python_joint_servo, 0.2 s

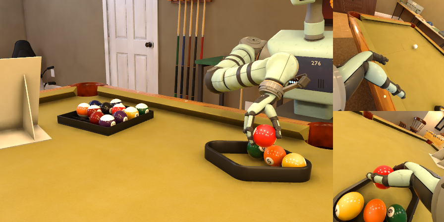R joints 93 17 -51 80 73 -123 148, 633 74 87, 14 31 -94, 84 -53 -5, 27, tips 58 24 97, 18 72 106, 3 55 107. L joints -39 43 112 141 135 -104 139, 244 473 272, 80 -38 -47, -22 -91 35, 81, tips 13 10 103, 18 -89 104, 3 -89 105. Torso joints 110. Base. Camera 1389 412 379, -73 -63 -27, -66 75 0
right.servo_j([1.622, 0.289, -0.890, 1.397, 1.282, -2.145, 2.578])
right.gripper.move(0.027)
right.move_thumb(0.058, 0.024, 0.097)
right.move_index(0.018, 0.072, 0.106)
right.move_middle(0.003, 0.055, 0.107)
left.servo_j([-0.674, 0.750, 1.952, 2.463, 2.351, -1.810, 2.430])
left.gripper.move(0.081)
left.move_thumb(0.013, 0.010, 0.103)
left.move_index(0.018, -0.089, 0.104)
left.move_middle(0.003, -0.089, 0.105)
torso.move(0.110)
base.move(0.000, 0.000, 0.000)

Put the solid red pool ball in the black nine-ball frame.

right.servo_j([1.625, 0.242, -0.904, 1.344, 1.236, -2.079, 2.545])
right.gripper.move(0.011)
right.move_thumb(0.054, 0.031, 0.097)
right.move_index(0.018, 0.067, 0.106)
right.move_middle(0.003, 0.052, 0.106)
left.servo_j([-0.674, 0.750, 1.953, 2.464, 2.353, -1.809, 2.430])
